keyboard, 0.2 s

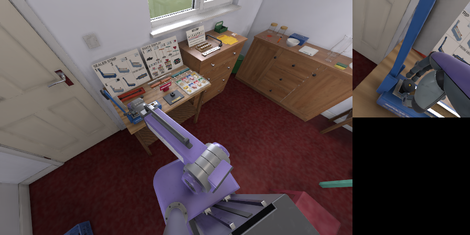R -332 741 523, -11 99 -3, -62 -4 78, 32, tips 13 23 121, 24 70 123, 6 70 123, -8 29 68, -18 31 61. Base. Camera 831, 0 84 55, 100 0 0

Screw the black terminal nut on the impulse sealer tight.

> w1 q19 x5 thumb 2 5 0 index 0 -3 0 middle 0 -3 0 ring 0 2 8 little 0 1 8
